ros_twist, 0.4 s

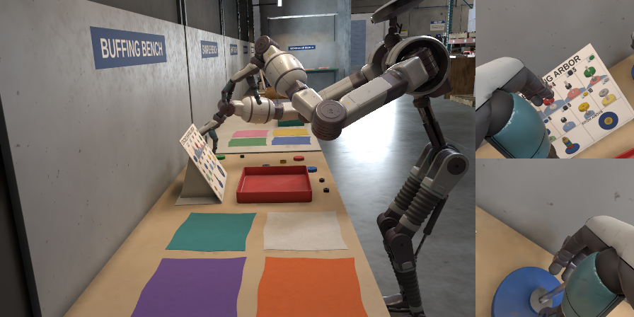R 1006 -154 91, -1 -1 -100, 100 1 -1, 50, tips 21 23 153, 30 93 155, 6 93 155. L 776 151 376, 0 0 -100, -100 0 0, 119, tips 22 14 152, 30 -130 154, 6 -130 154. Base. Camera 614 2005 586, 10 -96 -24, -99 -9 -5

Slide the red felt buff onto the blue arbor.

right_twist: {linear: {x: 0.000, y: -0.001, z: 0.118}, angular: {x: 0.00, y: 0.00, z: 0.00}}
right_gripper: {position: 0.069}
right_thumb: {thumb_x: 0.002, thumb_y: -0.022, thumb_z: 0.000}
right_index: {index_x: 0.000, index_y: 0.026, index_z: 0.000}
right_middle: {middle_x: 0.000, middle_y: 0.026, middle_z: 0.000}
left_twist: {linear: {x: 0.000, y: 0.000, z: 0.000}, angular: {x: 0.00, y: 0.00, z: 0.00}}
left_gripper: {position: 0.119}
left_thumb: {thumb_x: 0.000, thumb_y: 0.000, thumb_z: 0.000}
left_index: {index_x: 0.000, index_y: 0.000, index_z: 0.000}
left_middle: {middle_x: 0.000, middle_y: 0.000, middle_z: 0.000}
cmd_vel: {linear: {x: 0.000, y: 0.000}, angular: {z: 0.000}}
